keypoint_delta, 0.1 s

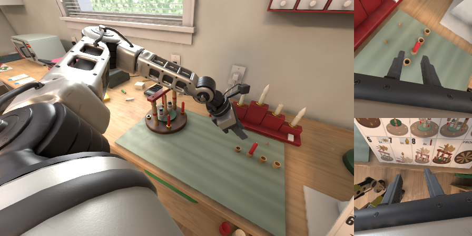R 467 233 -120, 12 87 48, 97 0 -24, 44. L 223 340 325, 70 71 -10, -14 0 -99, 34. Base. Head 49 41. Camera 1328, 0 65 76, 100 0 0

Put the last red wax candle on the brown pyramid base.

R500500500 L510510487500499500499499500 B500500500 E499500
